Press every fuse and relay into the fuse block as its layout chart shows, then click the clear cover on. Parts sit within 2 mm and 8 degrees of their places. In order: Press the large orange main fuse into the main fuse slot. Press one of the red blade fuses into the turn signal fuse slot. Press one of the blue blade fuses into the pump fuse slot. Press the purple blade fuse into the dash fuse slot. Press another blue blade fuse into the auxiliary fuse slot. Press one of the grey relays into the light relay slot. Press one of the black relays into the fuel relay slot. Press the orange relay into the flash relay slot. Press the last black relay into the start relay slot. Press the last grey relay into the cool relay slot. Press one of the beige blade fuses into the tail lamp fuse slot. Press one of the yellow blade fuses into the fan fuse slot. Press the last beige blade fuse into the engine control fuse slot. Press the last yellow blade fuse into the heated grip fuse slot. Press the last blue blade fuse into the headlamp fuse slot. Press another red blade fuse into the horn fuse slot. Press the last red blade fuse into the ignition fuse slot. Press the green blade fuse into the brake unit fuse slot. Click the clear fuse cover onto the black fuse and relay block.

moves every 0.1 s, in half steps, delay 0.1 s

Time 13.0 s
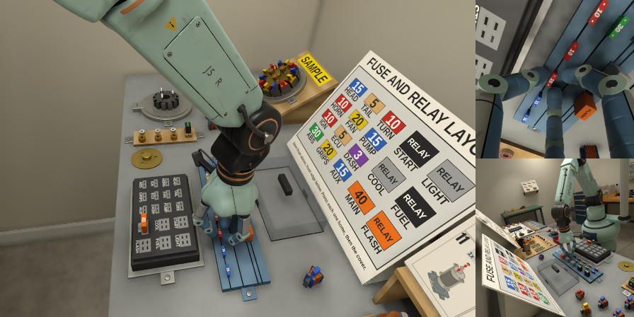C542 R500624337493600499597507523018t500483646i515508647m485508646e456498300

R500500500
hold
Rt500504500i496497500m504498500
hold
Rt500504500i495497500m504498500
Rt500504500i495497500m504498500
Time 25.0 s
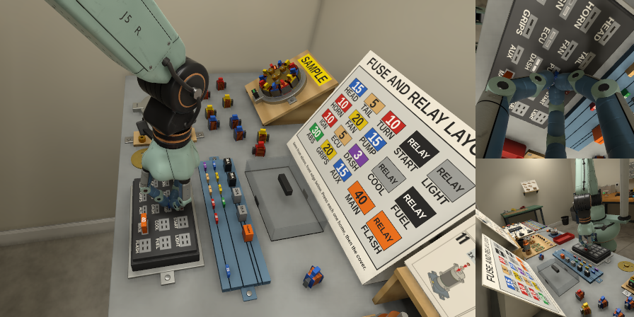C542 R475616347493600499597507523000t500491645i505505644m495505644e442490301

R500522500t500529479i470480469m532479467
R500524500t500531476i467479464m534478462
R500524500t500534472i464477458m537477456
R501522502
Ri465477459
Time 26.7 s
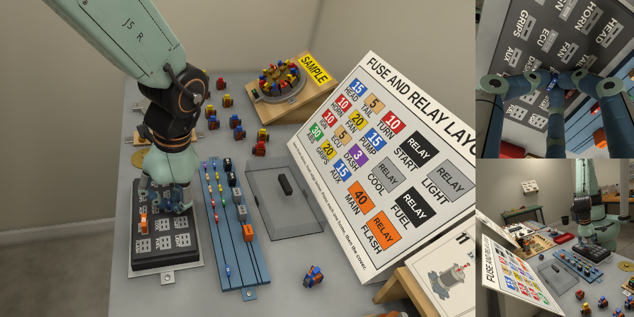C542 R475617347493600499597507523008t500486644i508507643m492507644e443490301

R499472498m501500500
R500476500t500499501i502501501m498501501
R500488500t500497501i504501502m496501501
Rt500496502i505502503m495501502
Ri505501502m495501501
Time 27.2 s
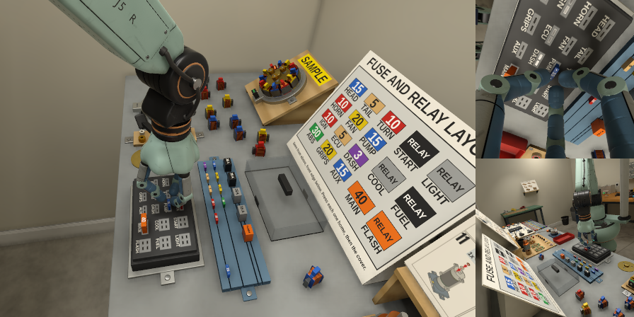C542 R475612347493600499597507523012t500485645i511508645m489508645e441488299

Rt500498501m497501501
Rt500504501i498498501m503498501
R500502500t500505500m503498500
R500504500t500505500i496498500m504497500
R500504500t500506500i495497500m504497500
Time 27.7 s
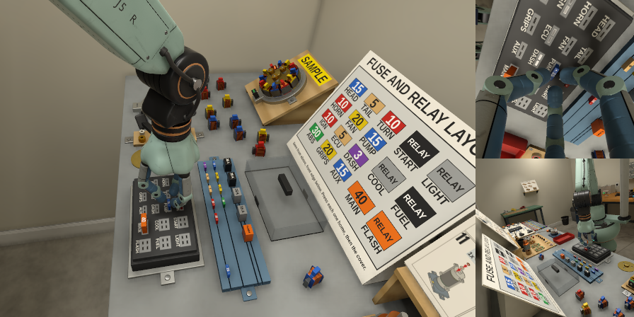C542 R475612347493600499597507523011t500487647i512507647m488507647e441488299

Rt500505500i495497500m504497500
R500502500t500505500m504498500
R500504500t500505500i495497500m505497500
Ri495497500
R500504500t500503498i496498498m503498498
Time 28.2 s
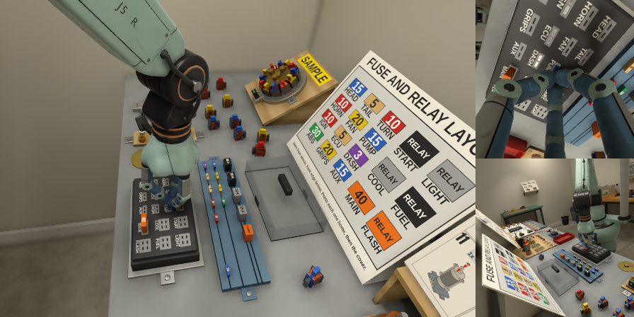C542 R475613347493600499597507523000t500493648i507505648m492505647e441488299

R500510500t500506497i493496496m506496496
R500516500
R499520498m506496497
R499522498
R497520499m506497498
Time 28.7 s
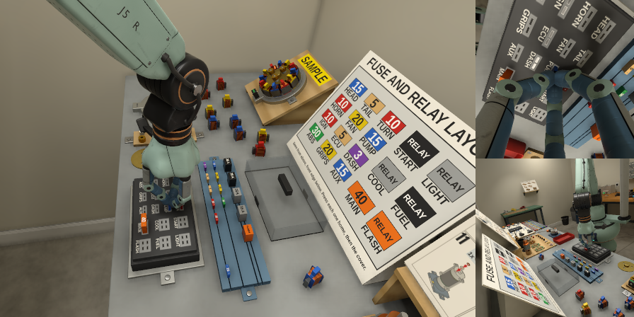C542 R475614347494600500597506523000t500493648i506503646m493503646e442489300

R496520498t500521488i477487484m523488484
Rt500533475i463480464m537480465
Rt500540465i458476449m542477450
R497516499t500539466i459477450m541477451
R499500498t500529477i467481467m533482467
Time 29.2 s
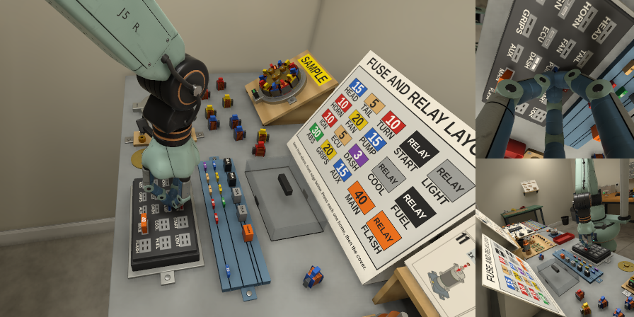C542 R475615347494600500597506523000t500494647i505502645m495502645e442489300

R499484503t500507492i489494490m511494490
R510478527t500491499i508505500m493505500
R521484553t500489500i510506501m490506501
R531496573
R536504581
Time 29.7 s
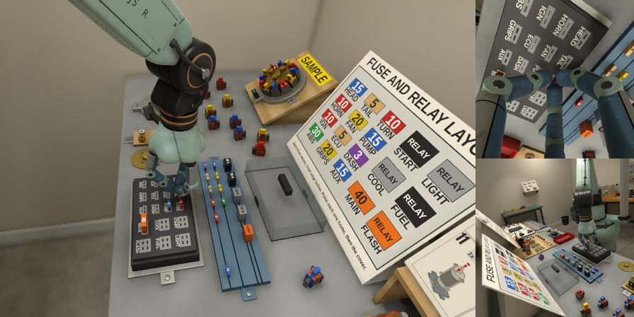C542 R477611353493600499597507523006t500488645i509505645m491505645e442490302

R534510582
R533514583
R531516577
R529518569
R521518553
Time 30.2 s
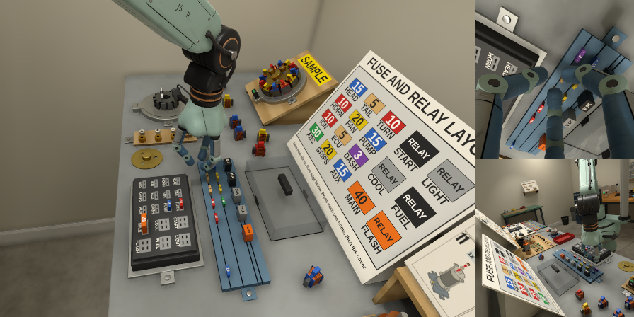C542 R487614377493600498597507523018t500483646i515508646m485508646e449503316

R515518535
R509512518
hold
hold
hold
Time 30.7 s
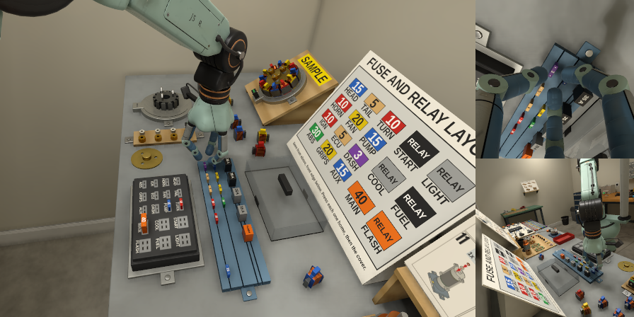C542 R489618384493600499597507523018t500483646i515508646m485508646e451511322

hold
R501518497
R501534497
R501534497
R500520500
R500510500
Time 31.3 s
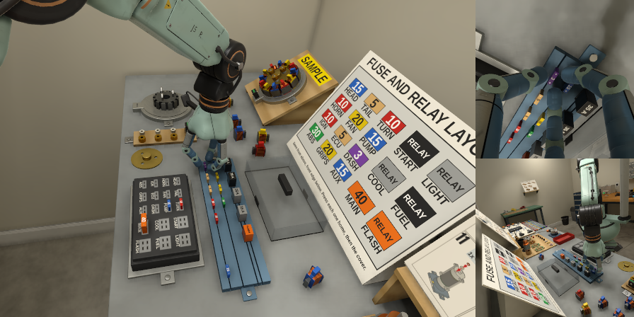C542 R489623383493600499597507523018t500483646i515508646m485508646e452513323

hold
hold
hold
Rt500505500i496498500m504498500
hold
Ri496498500
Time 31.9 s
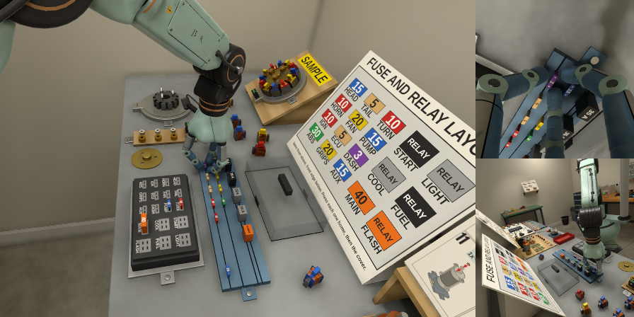C542 R489624383493600499597507523017t500484646i515508647m485508646e453513323

Rt500505500i495498500m504498500
Rt500505500i495498500m504498500
Rt500501500i499499500m501500500
Rt500514491i482489487m518489487
Rt500528479i467480468m533480469
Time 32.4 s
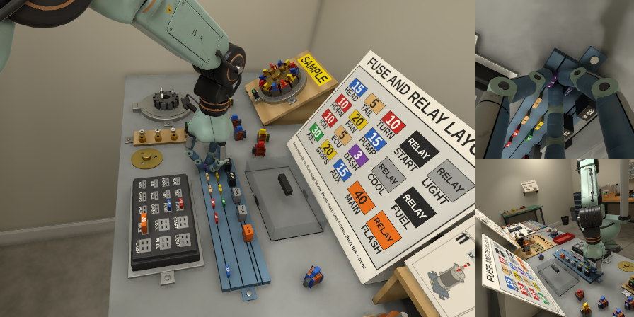C542 R489624383493600499597507523008t500488648i510507648m490507647e452513323

Rt500537469i461476453m538476455
Rt500535470i464477456
R500490500t500534471i464477457m535477459
R500474500i464477458
R492462486t500534472
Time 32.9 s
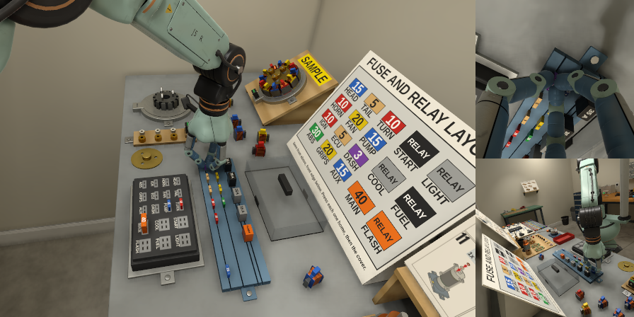C542 R489623383493600499597507523000t500491645i505505643m495505643e452513323

R478458460
R465460435
R456466421
R454474413
R452478410
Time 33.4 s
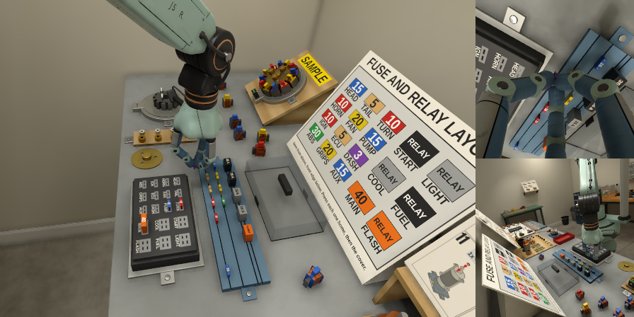C542 R483613371494600500597506523000t500491645i505505643m495505643e447499313

R451486413
R454498418
R465512435
R477524458
R486524478
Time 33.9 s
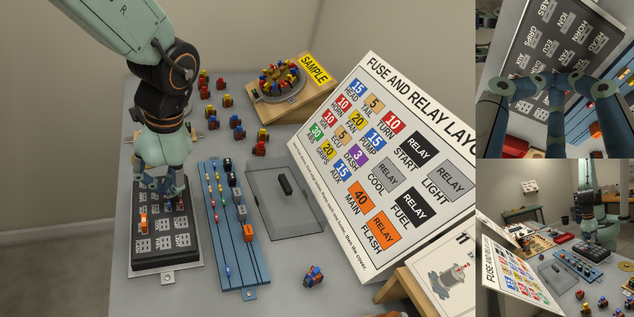C542 R471611349494600500597506523000t500491645i505505643m495505643e439487299

R495514491
hold
hold
hold
R501504502
R499510503
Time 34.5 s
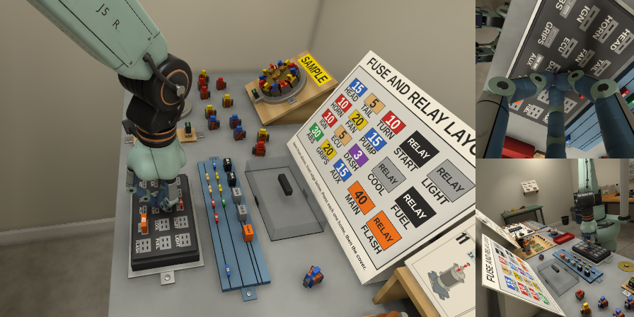C542 R469614346493600499597507523000t500491645i505505643m495505643e439487299

R499514503
R500514500
R500516500
R500520500
R502524499t500533473
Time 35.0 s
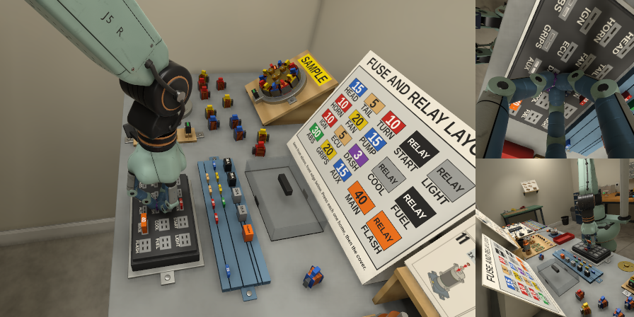C542 R469617346493600499597507523000t500492644i505505643m496505643e440488300

R502524499m535477460
R502522499
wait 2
R502514499t500518488i478486482m521486483
R502506499t500501500i499500500m501500500
R502504499t500498500i501501500m499501500
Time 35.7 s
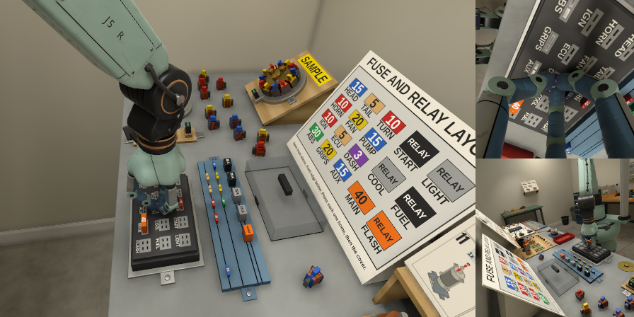C542 R469618346493600499597507523000t500492644i505505643m495505643e441489301

Rt500497500i503502500m497502500
R500504500t500498499
R500502500
R500500500
R500498500i502501501
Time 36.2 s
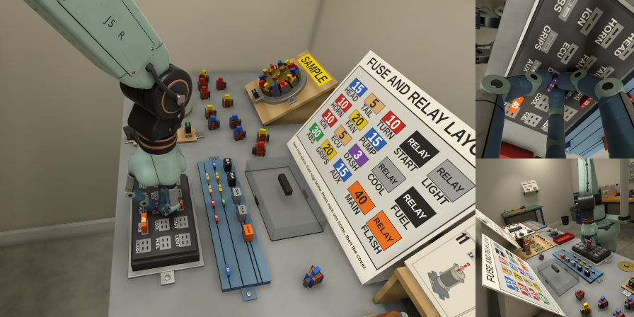C542 R469618346493600499597507523006t500487644i507507643m492507643e440489301

R500488500
R500476500
R500472500
R500476500t500499501i502501501m498500501
R500488500t500497501i504501501m496501502
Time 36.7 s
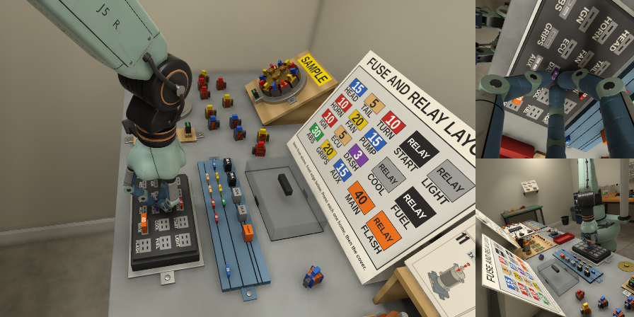C542 R469614346494600499597506523007t500487644i509508644m492507643e439487298

Rt500496502i505501502m494501503
R500500500i505501502
Rt500497501m496501501
Rt500503501i498498501m502498501
R500502500
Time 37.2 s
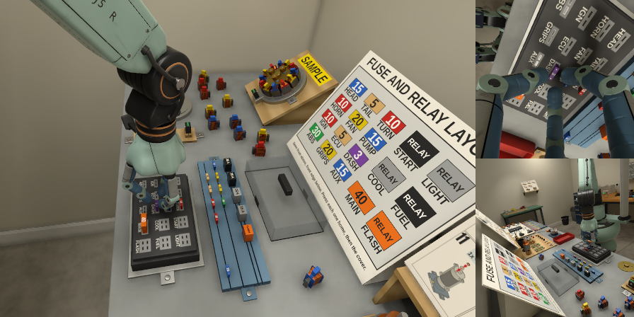C542 R469612346493600499597507523016t500484646i514509646m487508646e438486298

R500504500t500504500i496497500
R500504500t500505500i496497500m504497500
Rt500505500i496497500m505497500
R500502500t500505500i496497500
R500504500t500505500i495497500m505497500
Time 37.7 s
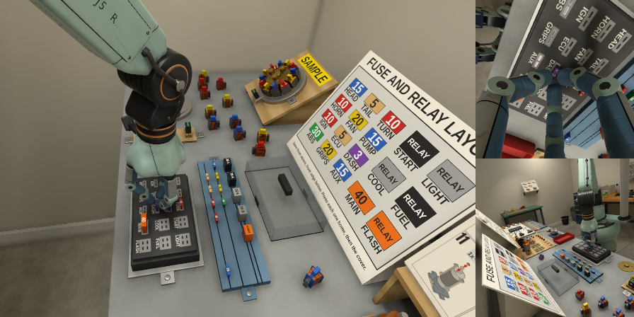C542 R469613346493600499597507523005t500489647i509505647m491505647e438487298

Rt500505500i495497500m505498500
R500504500t500510495i487493492m514492492
R500510500t500507497i492495495m509495495
R500516500t500506497i493496496m507496496
R500520500
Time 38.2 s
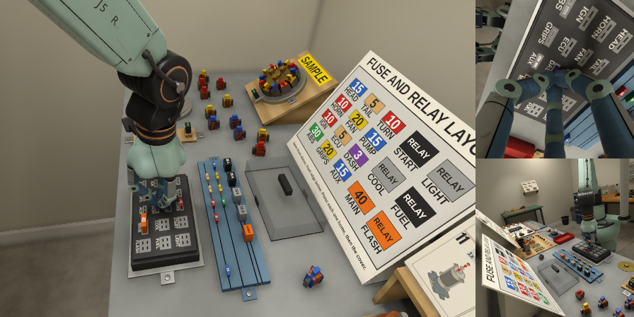C542 R469614346494600499597506523000t500493647i506503647m495503647e439487298

R499524498t500505497i494497497m506498497
hold
Ri495498498
Ri495498498m506499498
hold
R497516499t500505498m505499498
R497502499t500501498i499500499m501502499
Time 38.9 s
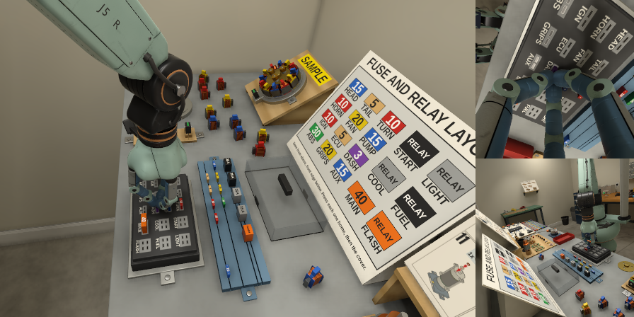C542 R470614346494600500597506523000t500492647i506502646m494502646e439487299

R501486494t500494499i505504500m495505500
R524482478t500490499i509505500m491507500
R550484460i509505500
R570496445
R579504437i503502500
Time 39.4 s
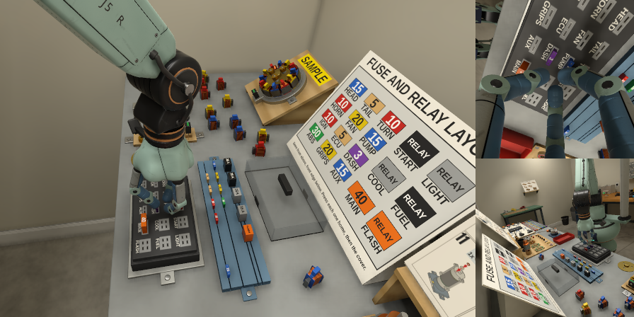C542 R475612342493600499597507523015t500484646i513507646m487508646e440486296

R579510437m499500500
R577512438
R572516441t500501500i499500500
R568518446
R552520459m500499500
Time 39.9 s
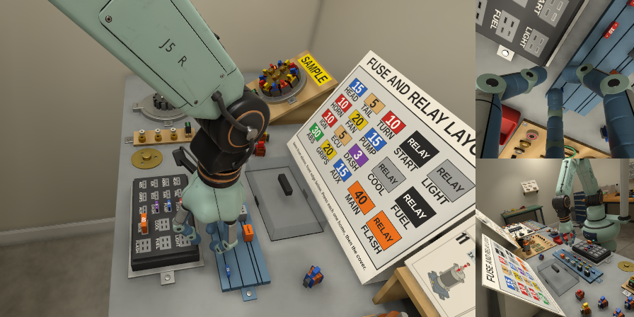C542 R496614325493600499597507523020t500482646i516509646m485509646e449490291

R534520472
R518512487
R505504497
hold
hold
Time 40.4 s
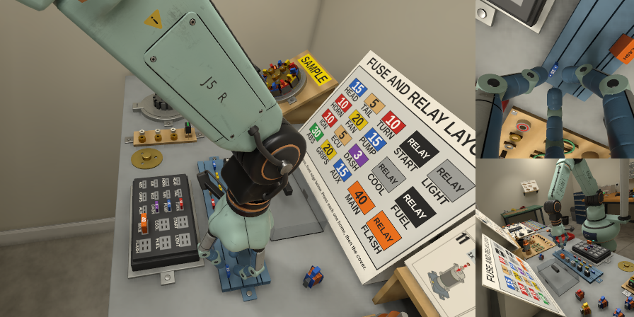C542 R504618318493600499597507523019t500483646i515508646m485509646e455493290

R502518499
R501532497
R499530498
R500520500
R500510500
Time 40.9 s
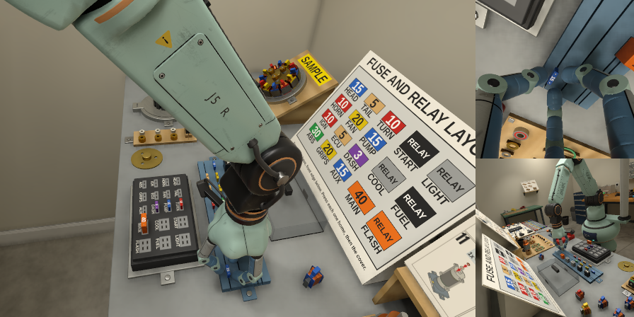C542 R504623318494600499597507523019t500483646i515508646m485509646e457495291

hold
hold
Rt500504500i496498500m504498500
hold
Rm504498500
Rt500504500i496498500m504498500
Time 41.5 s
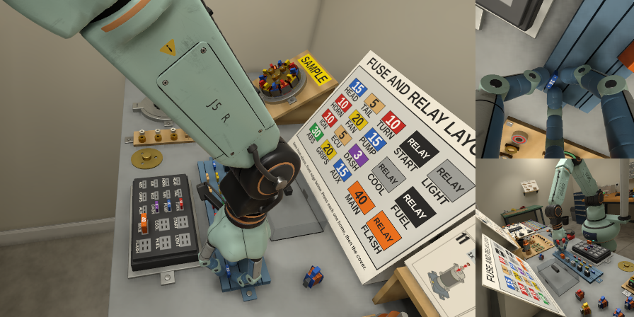C542 R504624318494600499597506523013t500486646i513507646m487507647e458496291

Ri496498500m504498500
Rt500500501i496498500m504497500
Rt500506496i491494494m509494494
Rt500522486i474484479m526484479
Rt500534473i464478460m536478460
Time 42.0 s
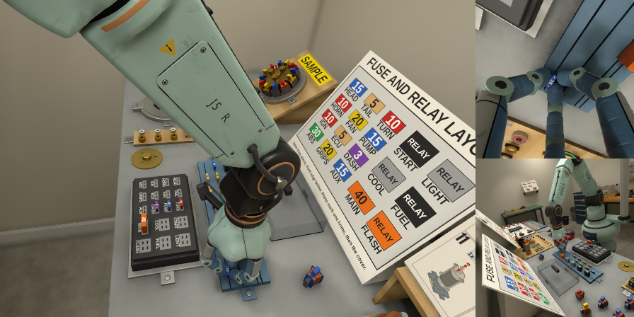C542 R504624318494600499597506523006t500487647i508505646m492505647e458496291

Rt500536470i463478456m537478456
R500492500t500535472i464478458
R500474500
R486460508
R464456522m536477457
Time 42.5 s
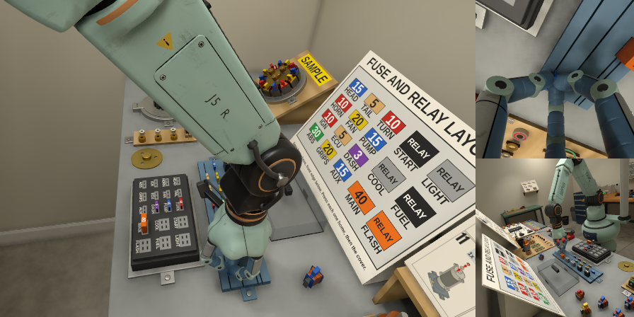C542 R504621318494600499597506523000t500491644i504505643m495505644e456494291

R445458536
R432460546
R424464552
R419470552
R418476553
